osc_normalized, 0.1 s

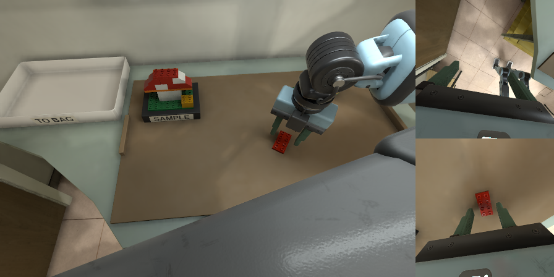R 375 -298 46, 1 1 -100, -78 -63 -1, 50. L 332 374 137, 0 0 -100, 0 -100 0, 110. Base. Head -20 58. Camera 193 -24 454, 50 -18 -85, -34 -94 0

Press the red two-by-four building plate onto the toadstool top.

[0.004, -0.005, -0.041, 0.000, 0.000, 0.000, 0.08, 0.000, 0.000, 0.000, 0.000, 0.000, 0.000, -1.00, 0.000, 0.000, 0.000, 0.000, 0.000]
